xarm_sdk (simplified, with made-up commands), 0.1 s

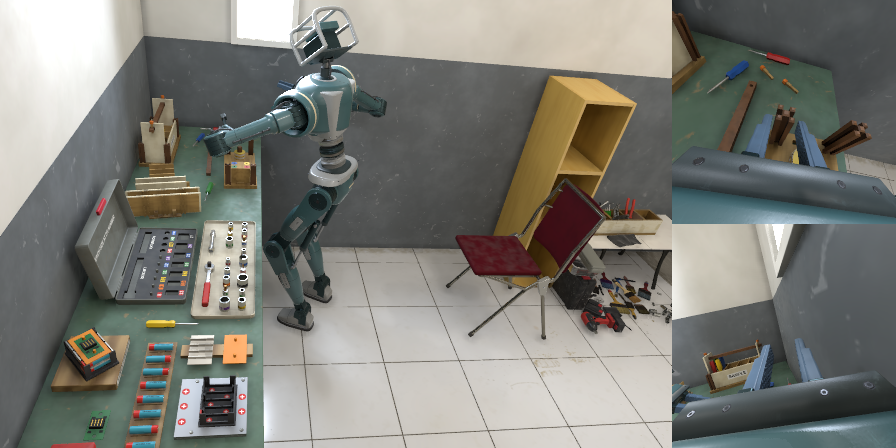R 397 -326 288, 94 29 20, 29 -96 0, 31. L 469 41 102, 45 -72 -53, -84 -54 0, 33. Base. Camera -745 1898 1143, 26 -79 -56, -92 -39 11
right.set_servo_cartesian([397.2, -326.5, 287.7, 0.3, -78.2, -163.2])
right.set_gripper_position(241)
left.set_servo_cartesian([468.9, 40.9, 102.0, 179.5, -58.2, -57.1])
left.set_gripper_position(255)
base.move(0.0, 0.0, 0.0)

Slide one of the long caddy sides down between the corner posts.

right.set_servo_cartesian([397.2, -326.5, 287.3, 0.4, -78.2, -163.3])
left.set_servo_cartesian([459.9, 61.3, 130.2, 178.1, -57.4, -54.4])
base.move(0.0, 0.1, 0.0)
